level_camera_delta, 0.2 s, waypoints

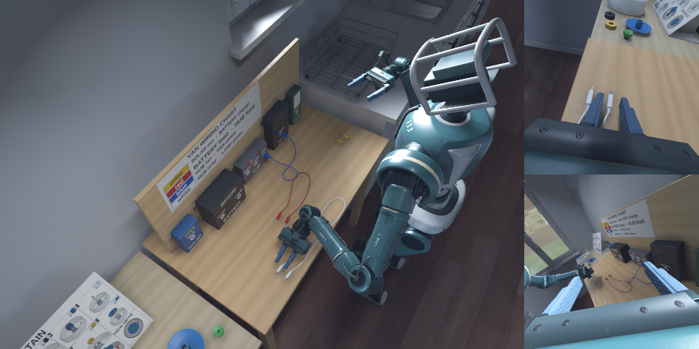R 308 978 1068, -86 16 -49, -45 23 87, 110. L -19 1271 505, -51 61 -60, -76 0 64, 29. Base. Camera 1314, -6 81 58, 100 7 0

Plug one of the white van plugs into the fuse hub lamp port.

R500500500 L495511495500500500500 B500500500
